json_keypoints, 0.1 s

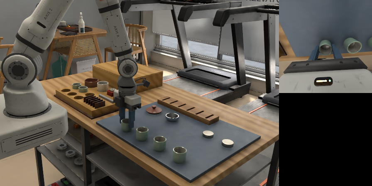R 349 -214 46, 0 0 -100, -3 -100 0, 43. Base. Camera -321 -987 554, 64 68 -35, 73 -68 2
{"arm": {"points": [349.4, -214.0, 165.9, 350.2, -182.3, 45.9, 348.2, -245.3, 45.8]}, "base": [0.0, 0.0, 0.000]}

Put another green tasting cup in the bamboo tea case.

{"arm": {"points": [349.9, -213.7, 170.7, 350.6, -184.4, 50.7, 348.7, -242.6, 50.6]}}
